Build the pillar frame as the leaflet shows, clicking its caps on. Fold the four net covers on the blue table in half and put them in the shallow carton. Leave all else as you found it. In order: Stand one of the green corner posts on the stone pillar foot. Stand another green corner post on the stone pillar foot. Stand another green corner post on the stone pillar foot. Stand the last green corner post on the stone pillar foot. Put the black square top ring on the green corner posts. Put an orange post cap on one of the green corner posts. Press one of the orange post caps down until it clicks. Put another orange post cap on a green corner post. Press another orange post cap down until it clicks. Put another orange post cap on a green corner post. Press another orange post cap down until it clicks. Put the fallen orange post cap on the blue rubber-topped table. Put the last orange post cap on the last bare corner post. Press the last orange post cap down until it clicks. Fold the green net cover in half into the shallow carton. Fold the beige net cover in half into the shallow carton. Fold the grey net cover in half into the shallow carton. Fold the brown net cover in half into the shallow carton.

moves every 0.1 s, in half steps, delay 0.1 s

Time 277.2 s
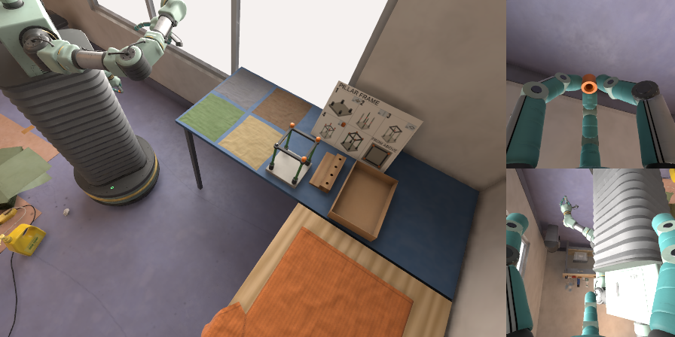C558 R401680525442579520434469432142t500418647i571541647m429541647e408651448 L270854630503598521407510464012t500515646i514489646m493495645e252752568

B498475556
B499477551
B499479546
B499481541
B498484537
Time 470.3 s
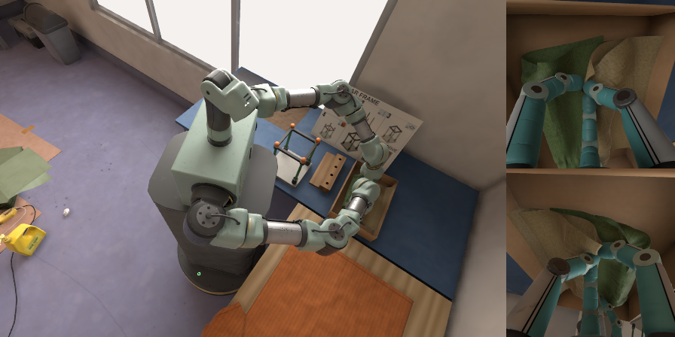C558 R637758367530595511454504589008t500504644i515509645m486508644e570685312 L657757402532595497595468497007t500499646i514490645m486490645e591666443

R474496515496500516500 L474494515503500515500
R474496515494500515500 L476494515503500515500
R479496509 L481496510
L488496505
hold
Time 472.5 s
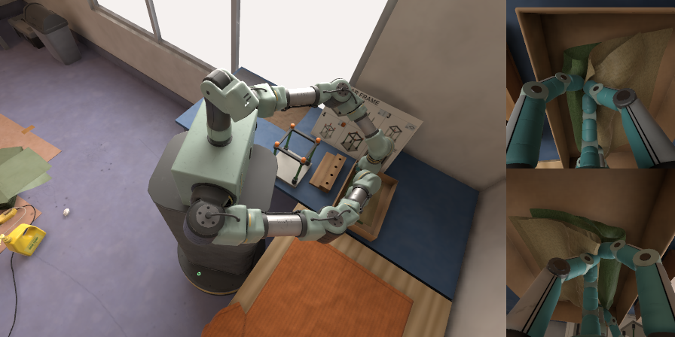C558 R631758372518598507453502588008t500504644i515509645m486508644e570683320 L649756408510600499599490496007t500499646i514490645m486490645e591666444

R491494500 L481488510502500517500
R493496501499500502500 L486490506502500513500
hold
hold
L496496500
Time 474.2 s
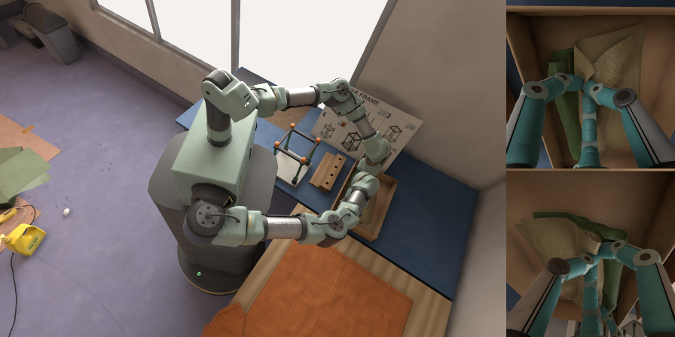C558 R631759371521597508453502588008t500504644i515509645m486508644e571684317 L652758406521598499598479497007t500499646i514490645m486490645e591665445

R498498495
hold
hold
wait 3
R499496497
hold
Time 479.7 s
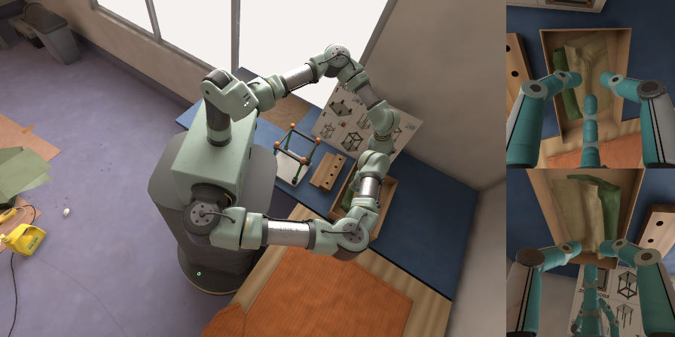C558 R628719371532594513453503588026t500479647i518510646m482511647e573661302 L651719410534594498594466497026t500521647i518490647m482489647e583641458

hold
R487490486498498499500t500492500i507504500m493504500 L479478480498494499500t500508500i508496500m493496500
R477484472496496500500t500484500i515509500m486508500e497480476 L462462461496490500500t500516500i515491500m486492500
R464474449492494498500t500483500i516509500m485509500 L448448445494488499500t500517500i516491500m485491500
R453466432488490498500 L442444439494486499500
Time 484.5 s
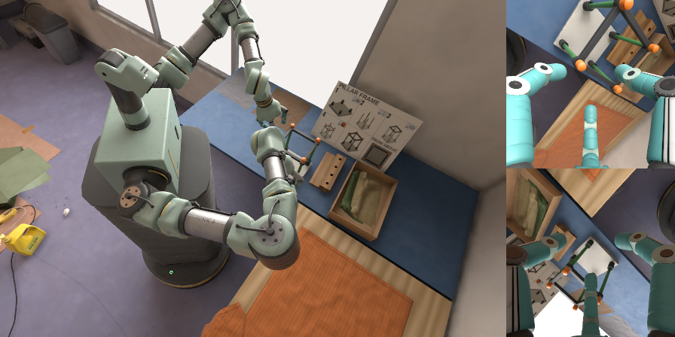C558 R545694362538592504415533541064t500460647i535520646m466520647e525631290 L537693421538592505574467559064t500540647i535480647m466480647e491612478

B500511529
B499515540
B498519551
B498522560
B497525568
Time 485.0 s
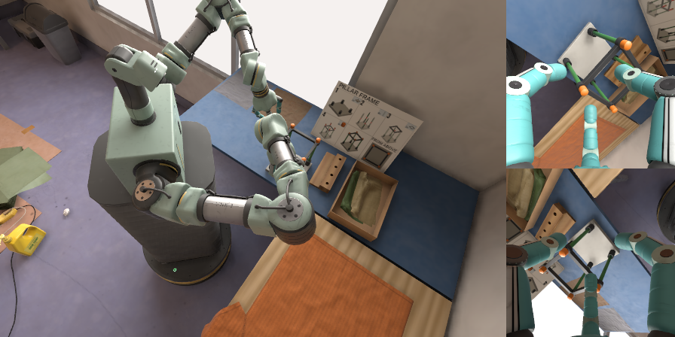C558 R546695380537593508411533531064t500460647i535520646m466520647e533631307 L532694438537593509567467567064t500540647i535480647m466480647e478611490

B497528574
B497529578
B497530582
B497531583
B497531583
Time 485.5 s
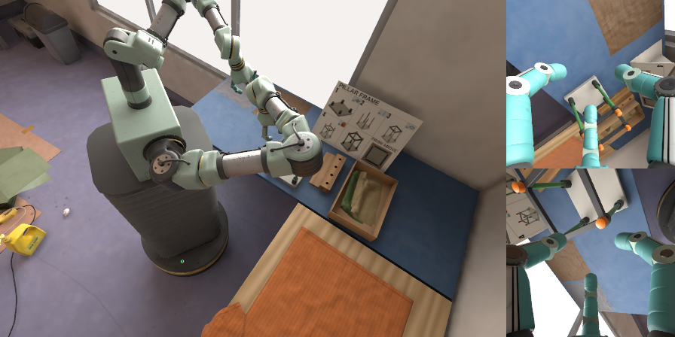C558 R536695425533593517406532506064t500460647i535520646m466520647e543631350 L507694477533593518547467582064t500540647i535480647m466480647e442612512

B497530581
B497528577
B497526571
B497524564
B498521556
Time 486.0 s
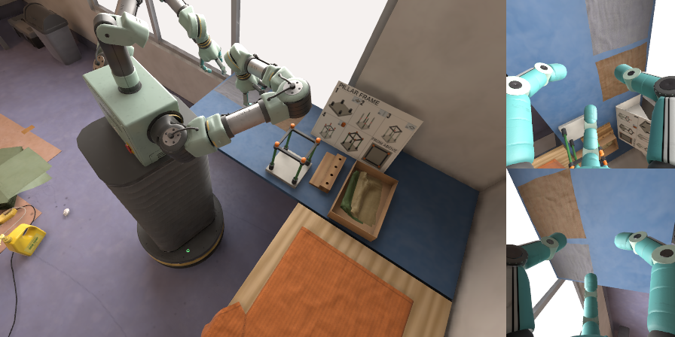C558 R512694468527593526408533480064t500460647i535520646m466520647e540631398 L470694510527593526522467592064t500540647i535480647m466480647e398611525

L501498494500500500500 B499517546
L502498496 B499513535
B499509524
B500504512
hold
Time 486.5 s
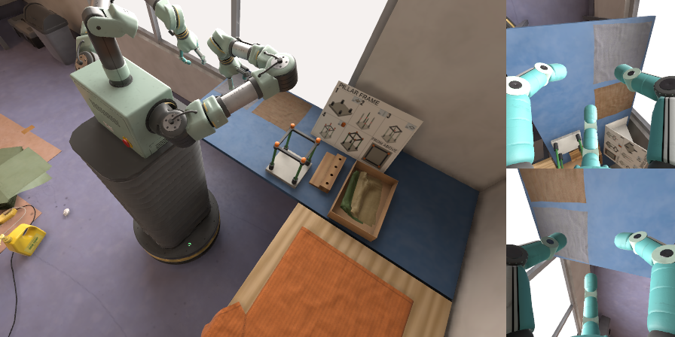C558 R495694487523593530412533466064t500460647i535520646m466520647e533631422 L447694523523593530508467594064t500540647i535480647m466480647e373612527

hold
hold
hold
hold
R500510509 L502512508
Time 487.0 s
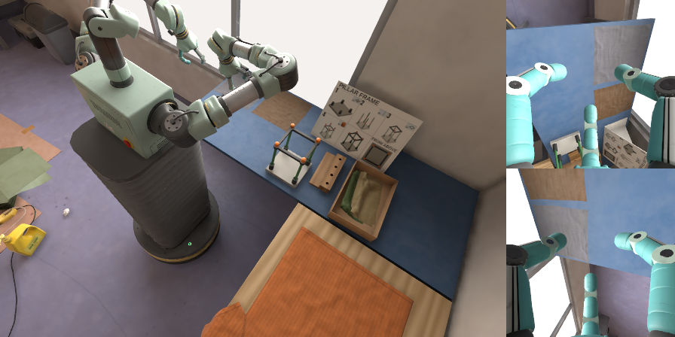C558 R495694487523593530412533465064t500460647i535520646m466520647e533631423 L447694523522593530507467594064t500540647i535480647m466480647e372612527

R505526521497500501500 L512526516497500501500
R514550537496500503500 L526550528496500503500
R518568551495500504500 L537566538495500504500
R521578559495500504500 L542578545495500504500
R521582563495498504500 L543582548495500504500
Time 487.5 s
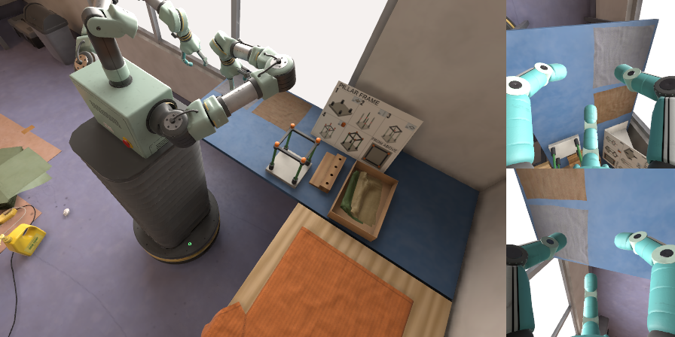C558 R496701493522593528412531465064t500460647i535520646m466520647e533636427 L450701527521593529508469595064t500540647i535480647m466480647e376617530

R521582563496498503500 L541582547495500502500
R519580562496498503500 L540582544495498502500
R520580560496500503500 L540582544495498502500
R520582560495500504500 L542582545495498504500
R522582561495500504500 L543582548495500504500
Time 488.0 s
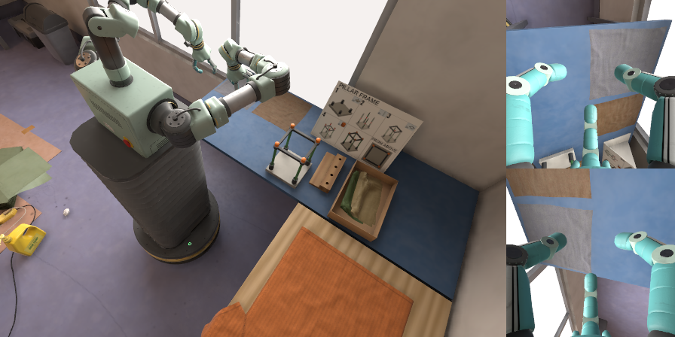C558 R501718506519595525411527463064t500460647i535520646m466520647e531648436 L459718536518595525508473596064t500540647i535480647m466480647e385632535

R521582563495500504500 L543582548496500503500
R521582563496498503500 L541582547496500503500
R519582562496498503500 L541582547496500503500
R520582560496498503500 L541580547496500503500
R520582560495500504500 L542580545495500502500
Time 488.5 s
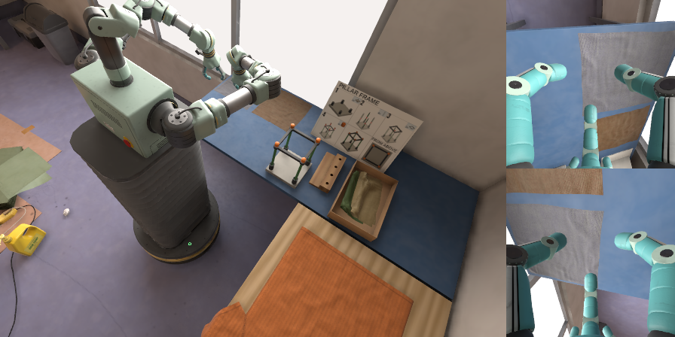C558 R505736519516596521411523461064t500460647i535520646m466520647e525661445 L468736547515596521508477597064t500540647i535480647m466480647e395647536

R522580561495500504500 L542580545495498502500
R520578560495500504500 L540580544494498503500
R517568550 L534568538
R512556538497500501500 L527556530e552568475
R507552522 L516552517500500500500e539554478
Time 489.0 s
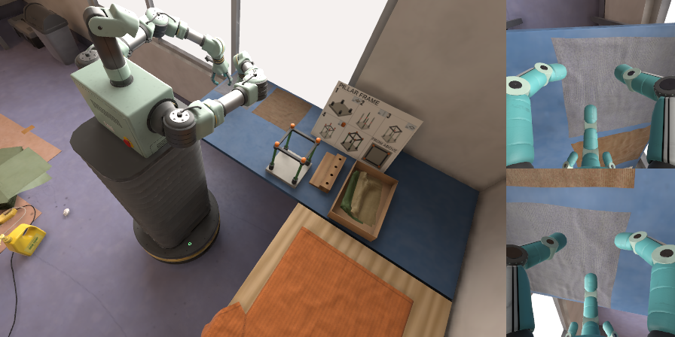C558 R510753532512598517410518460064t500460647i535520646m466520647e514675455 L476753556513598517508482598064t500540647i535480647m466480647e406665533

R502550508 L508552506
R500542500 L500542500
R499528497 L499528497
R499516497 L499514497
R500510496 L497510496
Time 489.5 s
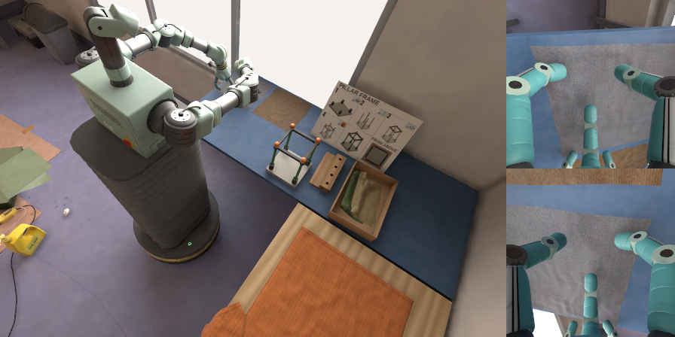C558 R511763535512598516410518460064t500460647i535520646m466520647e507682458 L478763559512598517508482598064t500540647i535480647m466480647e410673530

hold
L499502497
R499502497
hold
Ri501501501 Li500499500
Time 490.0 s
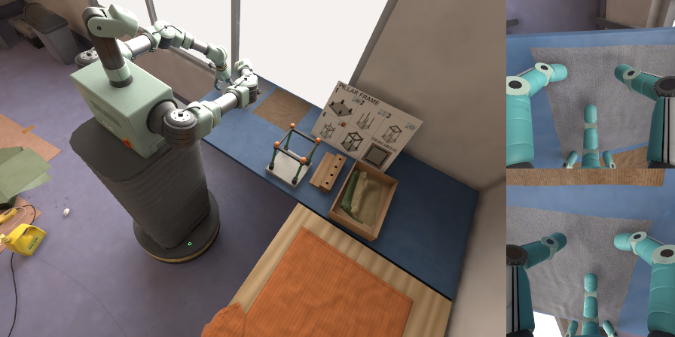C558 R511764535513598516410518460063t500460647i534520646m466520647e506683458 L478764559512598517508482598063t500540647i534481646m466480647e411674530

hold
R497502494 L497500494
R491502486 L491500486
R483502473i501501502 L485500474
R474500459 L475498462500500500500i501497501
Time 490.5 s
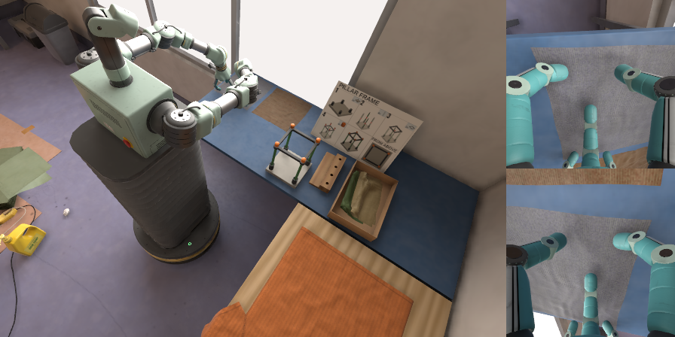C558 R510764535513598516410518460062t500460647i533517646m466520647e506683458 L478764558512598517508482598062t500540647i533482646m466480647e410674530

R468500449i504505502 L467498451i503496501
R464498444i506507502 L463498446i504495502
R462500444i507508502 L464498444i504494502
R464500444i507509502 L463498446i505494502e484480509
R464500444i507510502 L463500446
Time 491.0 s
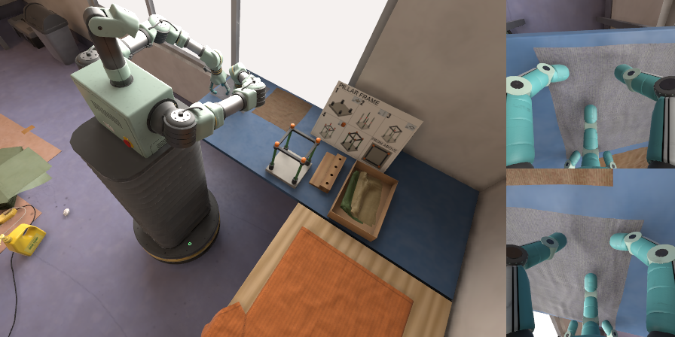C558 R504764526513598517410519460060t500460647i531516646m466520647e514681453 L472764549512598517508482598062t500540647i533482646m466480647e405670533

R464500444i508510501 L463500446i505494501
R464502444i509510501 L464500444i505494501
R465502443i509510501 L464500444i506493501e477508508
R465502443 L465500447e470516509
R463502442 L465500447
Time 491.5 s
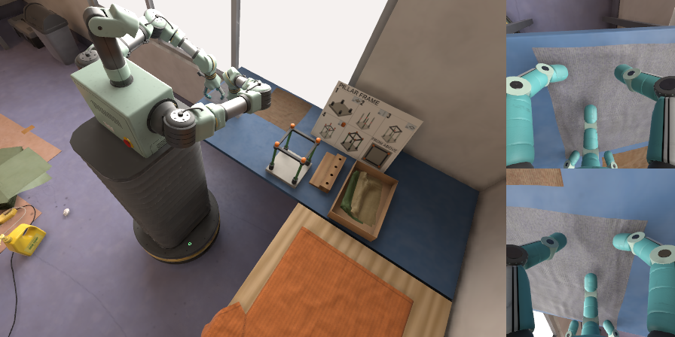C558 R498764516513598517410519460062t500460647i533519647m466520647e520680448 L465764539512598517508482598063t500540647i533481647m466480647e401665535

R462502444i509509501 L465500447i506493501
R462504444 L465502447
R465504443 L465502447
R465504443 L463502446
R463502442e510502490 L463502446
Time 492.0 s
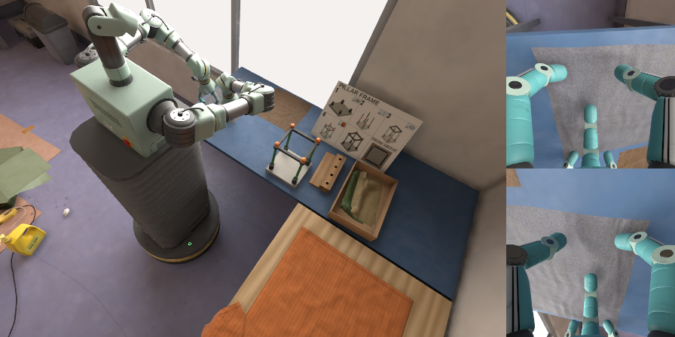C558 R491764506513598517410519460063t500460647i534520646m466520647e523679444 L458764529512598517509482598063t500540647i534480647m466480647e396666537

R463502442e510500490 L463502446i506494501
R463502442 L463502446
R465502443 L463500446i507493501
R464502444i508508501 L463500446
R464502444 L463500446
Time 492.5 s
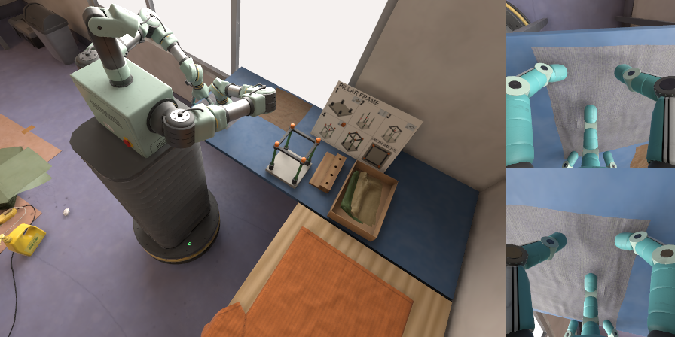C558 R484764496513598517410519460064t500460647i535520646m466520647e525679443 L451764519512598517509482598063t500540647i534480646m466480647e394666537

R466504448 L467502451
R473504454 L472502458
R479496466 L480494469
R487482477 L487482482
R498476495499500502500 L496476498497500501500
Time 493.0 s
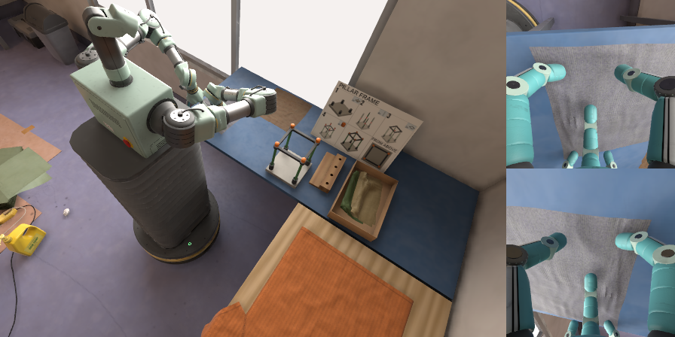C558 R478764488513598517410518460065t500460647i536522646m466520647e525680442 L446764511512598517508482598065t500540647i536478647m466480647e394667538

R512480511495500504500 L509478516496500503500i501499500
R529488531492500507500i496496500 L521488536492500507500i496504500
R546496550485500510500i494493500 L532498555487500511500i495505499
R557500564484500512500i493493500 L541500572482500513500
R562500571482500513500i496496499 L544500580480500512500
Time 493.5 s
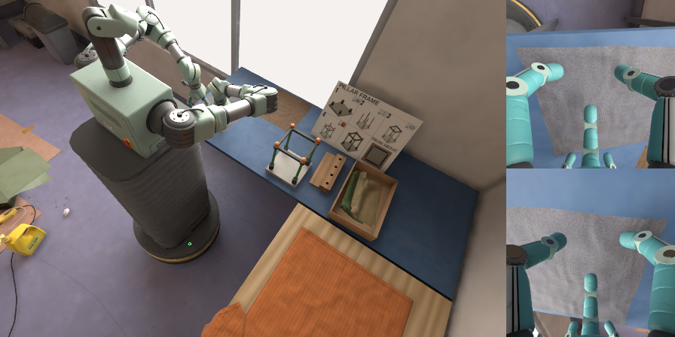C558 R483761492509599511410512459066t500460647i538523647m466520647e526678441 L449761516508599512509487599065t500540647i536478647m466480647e393663538

R556500566484500514500 L542498574481500510500i499501500
R546498554485500510500 L534498559485500508500
R530498537491500509500 L522498539490500506500
L512498520
R506498506
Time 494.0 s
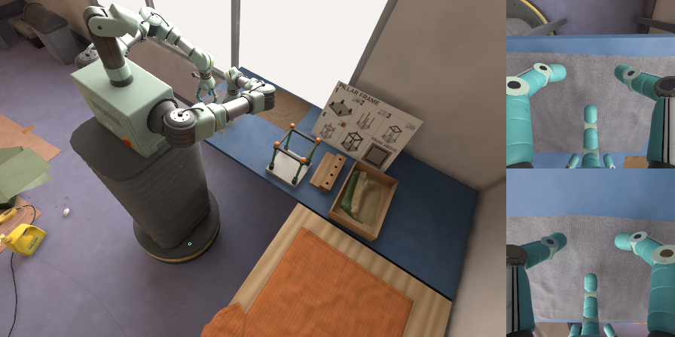C558 R493762504500600500409500459064t500460647i535520646m466520647e523678445 L456762529501600500509500600064t500540647i535479646m466480647e396664537

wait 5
R501498498 L498498499
hold
L498498499
hold
R499498497 L498498499
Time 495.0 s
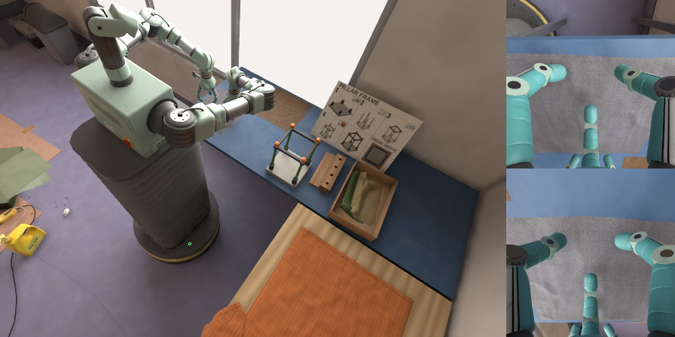C558 R493762504500600500409500459064t500460647i535520646m466520647e523678445 L456762530501600500509500600064t500540647i535480646m466480647e397665537

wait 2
R500502496498500499500 L502502496501502503500
R500506491499502497500 L504506493
R501510489 L506508492
R502510488499502497500 L505510491502502501500
R502510492498502499500 L504510493502502501500
R501510494 L503510495
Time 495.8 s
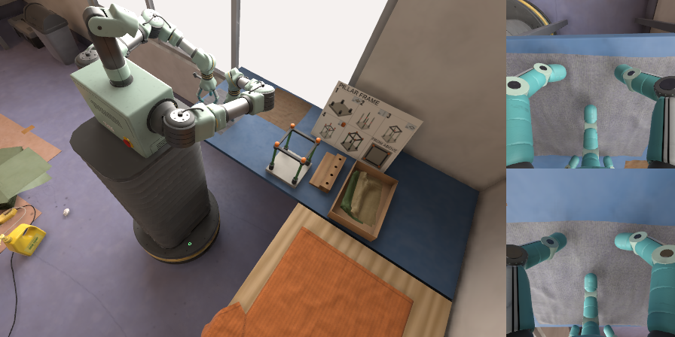C558 R494764503501600500409501459064t500460647i535520646m466520647e523679445 L457764529499600500510500599064t500540647i535480646m466480647e398666536

R499512497 L499510497
R499510497 L498510499
hold
R499506497m499500500
Rt500500499
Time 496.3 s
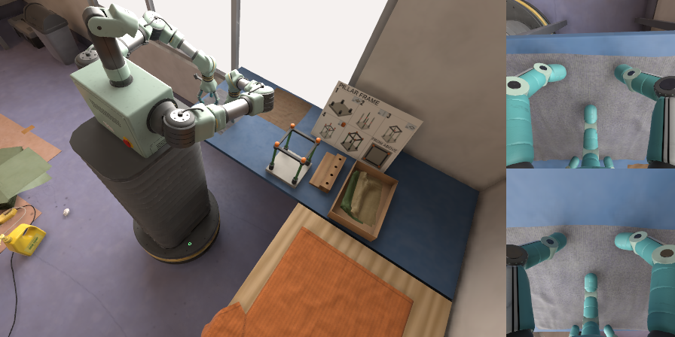C558 R494766503501600499408501460063t500460647i535520646m466520646e522680445 L458766529499600501511499599064t500540647i535480647m466480646e399668536

hold
Li500501500
Rm498500501
Rt500504501i496498501m503497501 Lt500495500i496503500m504503500
hold
Rt500504500i496498500 Lt500495500
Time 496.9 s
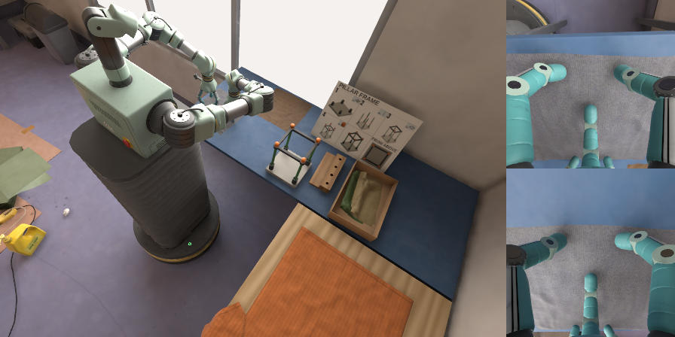C558 R494766503501600499408500460062t500461647i535520647m467520646e522680445 L458766529499600501511500599062t500537647i535480647m466480646e399668536

Rt500506500i495498500m504497500 L498504499t500495500i495502500m504502500
Rt500506500 Lt500495500i495502500
R500506496t500505500i495498500 Lt500495500m501500500
Rt500506500i499500500m505497500 Lt500495500
Rt500506500m501500500 Lt500495500i499500500
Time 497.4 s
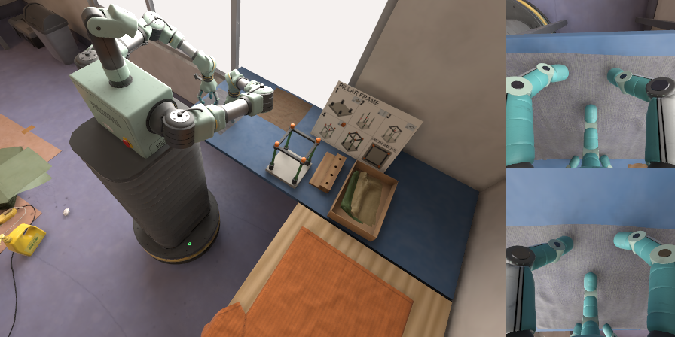C558 R493765503501600499408500460056t500469647i535519647m467519647e522680445 L458766529499600500511500599055t500530647i533481647m466481647e399668536

Rt500506500 Lt500495500m501500500
Rt500506500 Lt500495500
Rt500506500 Lt500495500m500500501
Rt500507499m500499500 Lt500494500
Rt500504498i496498499m503497499 Lt500494500
Rt500507497i491494498m508494498 Lt500494500
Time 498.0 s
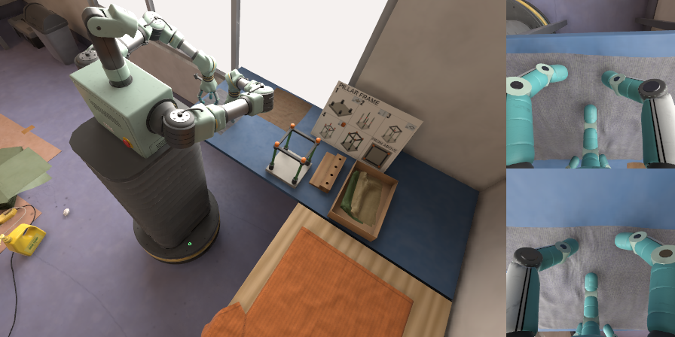C558 R494765503501600499408501460053t500476648i535520647m467520647e522680445 L458765529499600501511500599051t500522647i533481647m466480647e399668536

Rt500507497i489494498m510493498 Lt500494500
Rt500505498i490495498 Lt500493499m500501500
Rt500503499m509495498 Lt500495498i495503499m505504499
Rt500503500i496498499m508496499 Lt500492496i490506497m510508497
Rm507496499 Lt500493496m511508497
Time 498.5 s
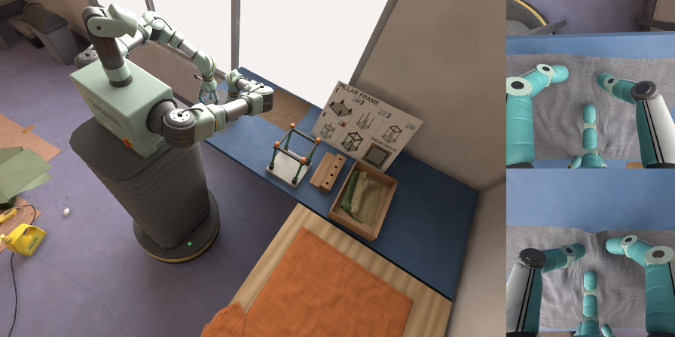C558 R493766503501600499409500460035t500484644i525514645m472516645e522680445 L458765529500600501511499599046t500516647i532481647m466479647e399668536

Ri497498500m507496499 Li492504498
Rt500502500i497498500m508496499 Lt500498499i496502499
Rm509495498 Lt500503503i501499502m498499501
Rt500502499i498499499 Lt500502503i500500502
Rt500502499i498499499m509495498 Lt500500502
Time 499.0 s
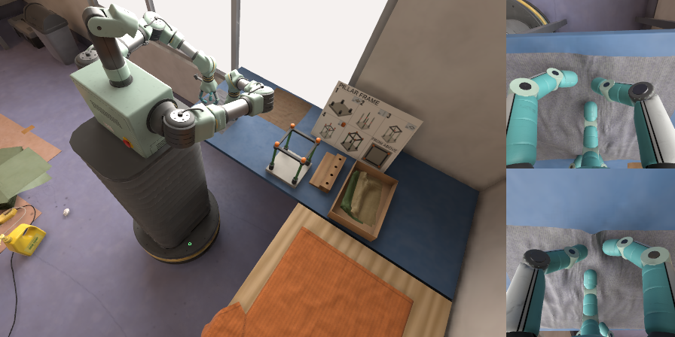C558 R493766503501600500409500460029t500488644i521512645m473515646e522680445 L458766529500600500511500599030t500510644i523487644m472484645e399668536

Rt500503500 Lt500498501i498502501
Rt500502500 Lt500497501i498502501
Ri498499500m506497499 Lt500496501i498503501
Rt500501500m507497499 Lt500495500i497503500
Lt500500499i496504500
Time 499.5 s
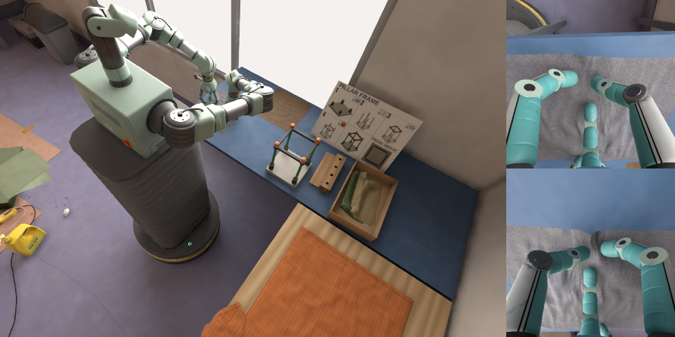C558 R493766503501600499409501460023t500491644i519511644m477513645e522680445 L458765529499600501511499599030t500508647i521486647m469482646e399668536

Rt500502500 Li496504500
Ri498499500m507496498 Li496503500
Li495503500
Rt500501500m507496498 Li498501499m501500500
Rt500501500 Lt500497498i494503497m506502499
Ri499499500 Lt500494497i491505496m510504498
